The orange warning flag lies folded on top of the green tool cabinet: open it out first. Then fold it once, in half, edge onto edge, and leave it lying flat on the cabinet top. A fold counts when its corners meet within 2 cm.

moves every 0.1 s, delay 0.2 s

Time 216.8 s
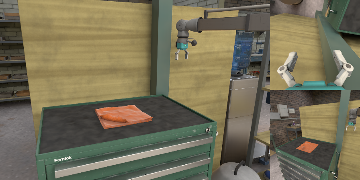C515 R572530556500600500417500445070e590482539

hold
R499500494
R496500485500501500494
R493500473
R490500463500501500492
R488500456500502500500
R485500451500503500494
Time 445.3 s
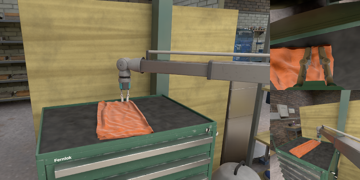C515 R487581516499600500598501518014e510532505

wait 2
R500499500
R500493500e500492500
R500484500e500484500
R501478500e500479500
R501480500e500480500
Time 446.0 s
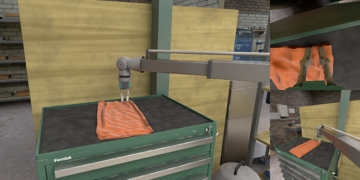C515 R487578516499600500598501518014e510529505

R500487500e500487500
hold
hold
hold
hold
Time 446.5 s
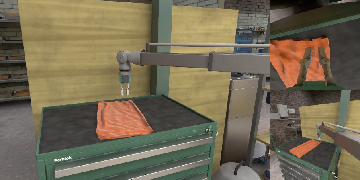C515 R487572516500600500598500518014e510523505

hold
R500498500
R500493500e500494500
R500486500e500486500
R500479500e500481500
R500473500e500478500
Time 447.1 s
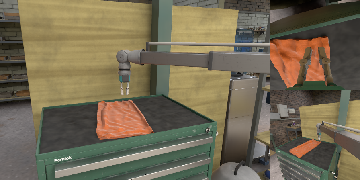C515 R487569516500600500598500518014e510520505

R501470500e500478500
R501471500e500478500
R500472500e500479500
R500471500e499479500
R500472500e500479500
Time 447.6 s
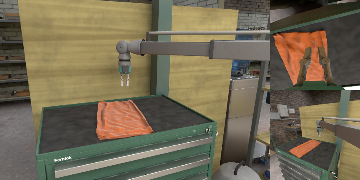C515 R487557516500600500598500518014e510508505

R500475500e500479500
R500482500e500482500
hold
hold
hold
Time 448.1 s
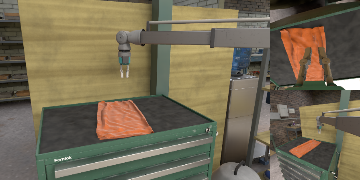C515 R487547516500600500598500518014e510498506

hold
hold
R508499499500500500508
R517499498500500500522
R528499497
R535500496500500500536
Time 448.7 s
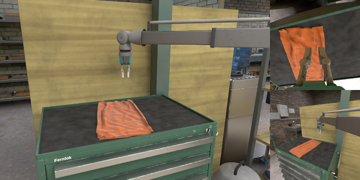C515 R490547516500600500598500518018e514498505

R540500495
R542500495500500500533
R538499495
R531499496500500500520
R521500498
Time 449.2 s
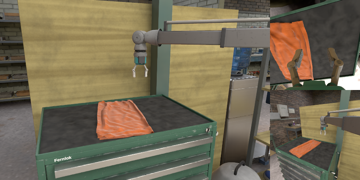C515 R511547513499600500598501518058e534498502

R513500499
R506500500
hold
hold
hold
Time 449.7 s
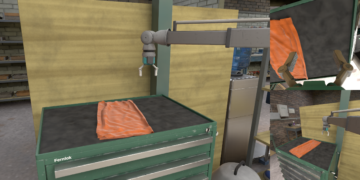C515 R518547512499600500598501518070e541498501

hold
hold
hold
hold
hold
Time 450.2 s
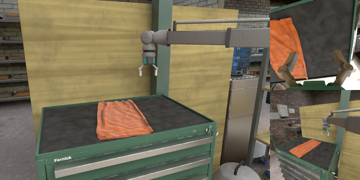C515 R518547512499600500598501518070e541498501

hold
hold
hold
hold
hold
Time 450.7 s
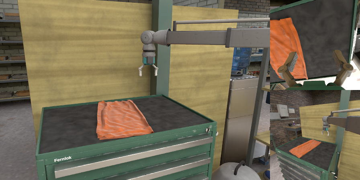C515 R518547512499600500598501518070e541498501

done
